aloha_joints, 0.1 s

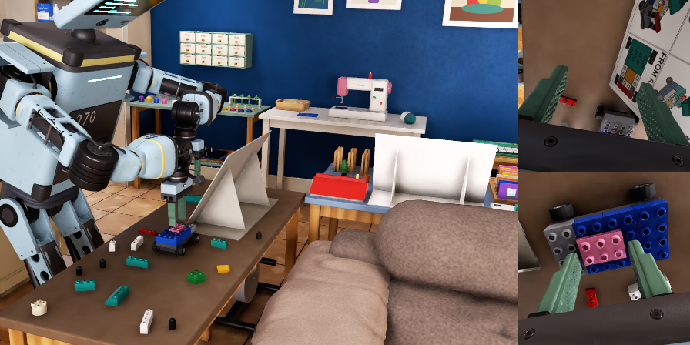R joints 82 21 -88 104 63 -88 -97, 395 -40 85, 1 0 -100, 0 -100 0, 48. L joints 89 42 -88 131 71 -91 -2, 330 147 158, 0 0 -100, 100 1 0, 70. Torso joints 464. Base. Camera 1056 -1364 655, -29 92 -28, 95 31 4
[1.550, 0.740, -1.538, 2.286, 1.242, -1.583, -0.027, 0.64, 1.426, 0.359, -1.540, 1.808, 1.093, -1.544, -1.692, 0.44, 0.464, 0.000, 0.000, 0.000]

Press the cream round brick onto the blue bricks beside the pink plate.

[1.549, 0.737, -1.538, 2.284, 1.242, -1.584, -0.025, 0.64, 1.427, 0.454, -1.530, 1.907, 1.103, -1.553, -1.684, 0.44, 0.464, 0.000, 0.000, 0.000]
